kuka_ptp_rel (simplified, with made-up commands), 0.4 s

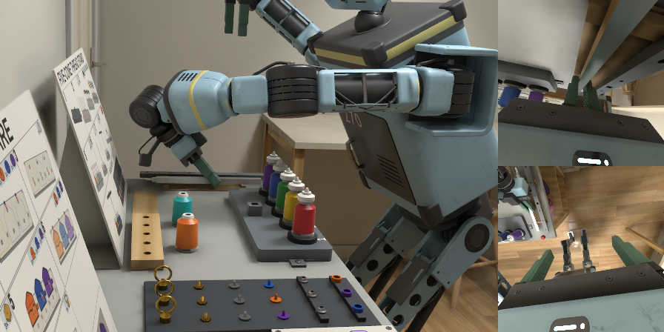R joints 160 35 -90 100 -52 105 -109, 406 -148 336, 0 0 -100, 0 -100 0, 110. L joints 118 4 -106 49 -54 111 -141, 500 76 24, -67 9 -74, -13 -99 0, 11. Torso joints 383. Base. Camera 821 1285 383, -30 -92 -25, -95 30 7

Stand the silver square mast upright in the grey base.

L: PTP_REL {A1 3.25, A2 2.23, A3 1.50, A4 4.02, A5 1.16, A6 0.95, A7 3.76}
L: GRIP(0.0)
